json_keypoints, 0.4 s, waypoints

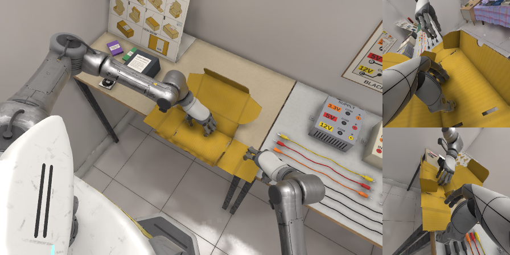R 505 -210 866, 11 19 -98, 44 87 22, 77, tips 11 5 134, 25 99 136, 7 98 135, -11 44 72. L 556 58 818, 1 -1 -100, -5 100 -1, 56, tips 13 -15 134, 25 -87 135, 6 -87 135, -11 -88 131. Base. Camera 122 -209 1751, 40 28 -88, 55 -84 -2
{"right": {"points": [491.7, -232.1, 982.8, 483.4, -251.7, 855.1, 526.3, -167.4, 876.2], "thumb": [11.1, 5.1, 133.9], "index": [25.3, 98.9, 135.6], "middle": [6.8, 97.6, 135.4], "ring": [-10.8, 43.8, 71.6]}, "left": {"points": [554.8, 58.6, 938.4, 553.5, 95.8, 818.2, 557.7, 20.0, 818.6], "thumb": [12.7, -15.0, 133.9], "index": [25.3, -86.8, 135.3], "middle": [6.5, -87.2, 135.2], "ring": [-11.2, -87.5, 131.3]}, "base": [0.0, 0.0, 0.000]}

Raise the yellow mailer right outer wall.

{"right": {"points": [433.4, -226.7, 963.9, 445.9, -209.0, 841.1, 480.2, -158.8, 870.4], "thumb": [13.7, 18.2, 133.9], "index": [25.3, 81.8, 135.6], "middle": [6.8, 83.0, 135.4], "ring": [-10.8, 43.8, 71.7]}, "left": {"points": [553.2, 61.5, 927.3, 551.0, 96.4, 806.8, 555.2, 22.8, 807.9], "thumb": [12.7, -16.7, 134.2], "index": [24.7, -86.3, 135.3], "middle": [6.5, -87.1, 136.3], "ring": [-11.2, -87.4, 131.3]}}
